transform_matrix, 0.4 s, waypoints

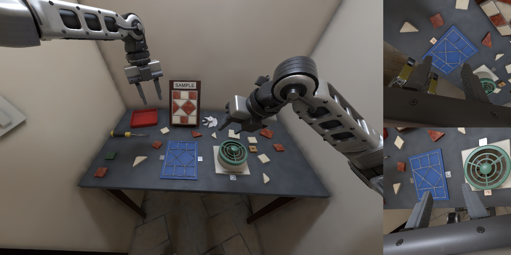R 405 -120 237, 32 28 -90, 1 -96 -29, 47. L 538 146 264, -12 -11 -99, 47 -88 4, 47. Base. Head 0 45. Camera 121 0 525, 71 0 -71, 0 -100 0
right matrix: 0.947 0.012 0.322 0.405 -0.084 -0.956 0.281 -0.120 0.311 -0.293 -0.904 0.237; gripper: 0.047
left matrix: 0.876 0.467 -0.122 0.538 0.456 -0.883 -0.110 0.146 -0.159 0.041 -0.986 0.264; gripper: 0.047
base: 0.000 0.000 0.000
head: -0.002 0.785

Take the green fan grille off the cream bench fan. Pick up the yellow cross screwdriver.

right matrix: 0.857 -0.326 0.400 0.399 -0.297 -0.945 -0.134 -0.167 0.422 -0.004 -0.907 0.157
left matrix: 0.627 0.776 -0.071 0.552 0.779 -0.626 0.043 0.233 -0.011 -0.082 -0.997 0.177
